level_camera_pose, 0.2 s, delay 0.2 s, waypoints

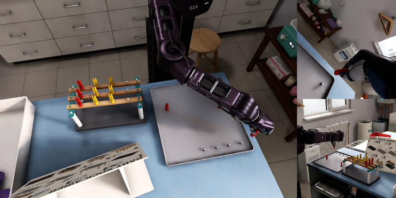R 371 711 303, 9 97 -25, 98 -5 17, 0, tips 13 31 105, 14 47 106, 5 38 54, -8 35 48, -18 34 44. Base. Camera 809, -2 84 53, 100 3 0
R593678326509597475598495517000t500500500i500500500m500500500r500500500l500500500 B500500500

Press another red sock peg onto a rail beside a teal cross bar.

R593678326508597476598496518000t502509497i500491497r500500499 B500500497
